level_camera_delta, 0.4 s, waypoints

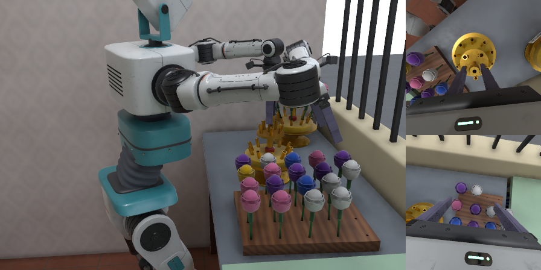R 370 414 1071, 42 91 1, 2 0 -100, 128. L 237 460 1323, 1 100 0, 35 0 94, 43. Base. Camera 704, -1 36 93, 100 3 0

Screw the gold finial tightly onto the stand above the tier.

R500500500 L500500501500414500500 B500500500
